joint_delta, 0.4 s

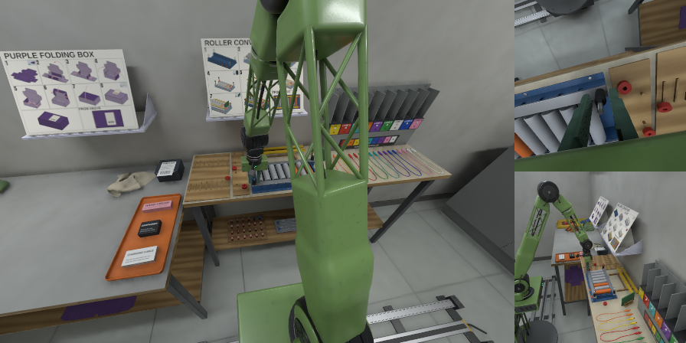R joints -11 23 133 2 24 10, 593 112 53, 0 1 -100, 0 100 1, 29. Torso joints 553. Base. Camera 24 182 627, 74 -11 -66, -15 -99 0

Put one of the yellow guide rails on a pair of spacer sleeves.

R504472464525578510500
